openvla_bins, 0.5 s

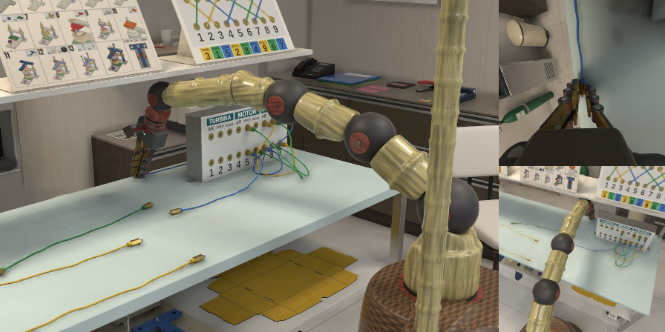R -329 13 2000, -32 74 59, 59 64 -48, 11. Base. Camera 1467, 0 -95 -30

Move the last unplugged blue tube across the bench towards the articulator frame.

134 114 97 147 119 144 0 128 128 128
